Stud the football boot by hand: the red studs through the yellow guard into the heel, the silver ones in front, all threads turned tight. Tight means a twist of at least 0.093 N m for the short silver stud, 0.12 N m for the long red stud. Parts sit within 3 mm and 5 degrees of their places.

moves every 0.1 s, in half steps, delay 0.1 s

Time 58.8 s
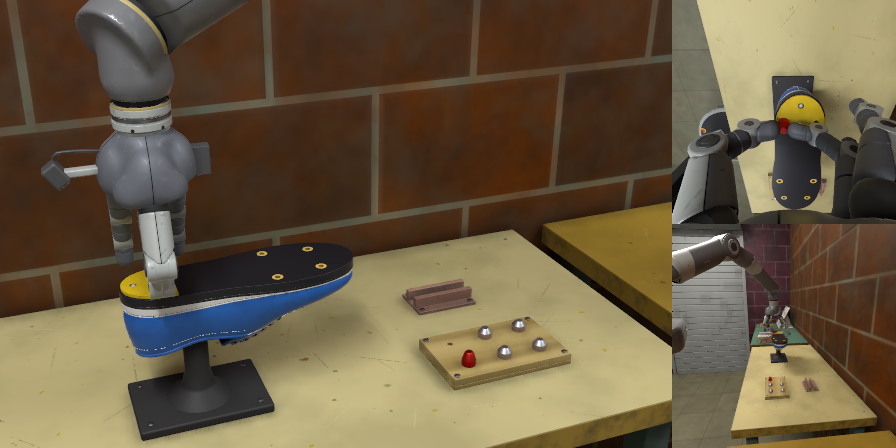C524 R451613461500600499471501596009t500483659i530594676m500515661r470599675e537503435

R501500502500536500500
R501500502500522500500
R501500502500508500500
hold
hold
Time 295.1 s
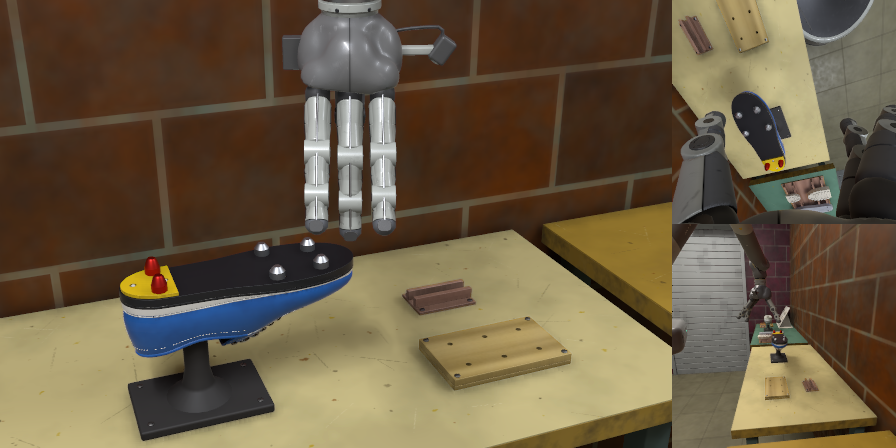C524 R503584461500600500499500400152t500407676i530623658m500590678r470625657e592470457

hold
hold
hold
hold
hold
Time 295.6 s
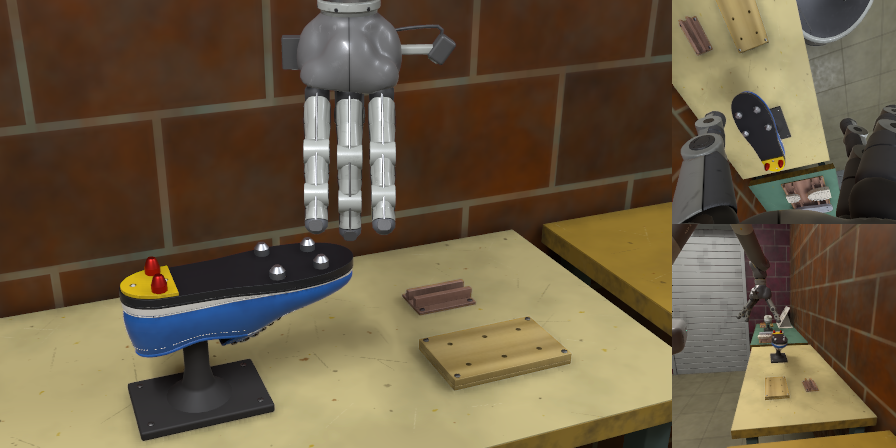C524 R503584461500600500499500400152t500407676i530623658m500590678r470625657e592471457

hold
hold
hold
hold
hold
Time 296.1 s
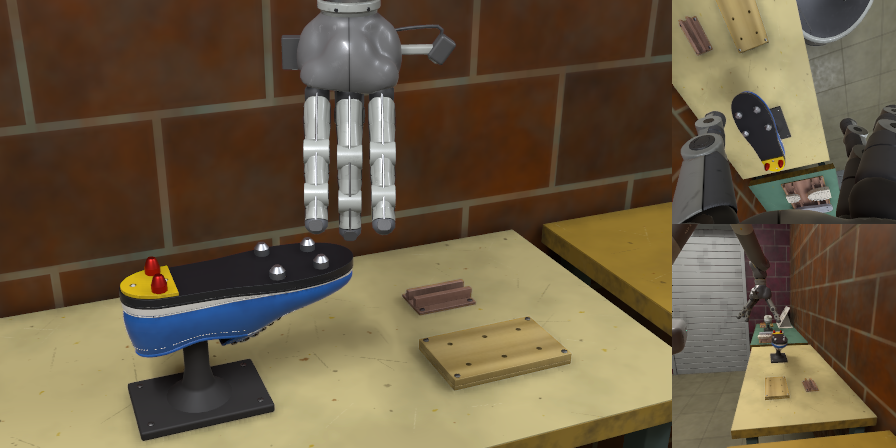C524 R503584461500600500499500400152t500407676i530623658m500590678r470625657e592471457

done
